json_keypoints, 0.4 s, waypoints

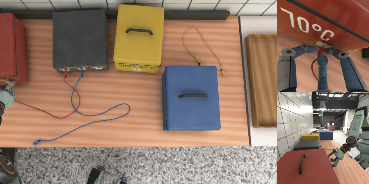R 380 613 51, 62 34 -71, 44 -90 -5, 28, tips 0 -32 139, 12 7 147, 18 -11 96. Base. Camera 414 -34 1192, 17 6 -98, 41 -91 2
{"arm": {"points": [305.2, 571.8, 135.7, 369.1, 634.3, 52.1, 390.2, 590.9, 49.7], "thumb": [0.0, -32.1, 139.1], "index": [11.7, 7.3, 147.0], "middle": [17.6, -10.6, 95.5]}, "base": [0.0, 0.0, 0.000]}

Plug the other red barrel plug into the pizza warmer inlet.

{"arm": {"points": [304.9, 568.2, 128.1, 369.5, 630.4, 44.7, 391.1, 586.8, 43.1], "thumb": [0.0, -32.2, 139.1], "index": [11.6, 7.1, 147.0], "middle": [17.7, -10.7, 95.5]}, "base": [0.2, 0.1, 0.000]}
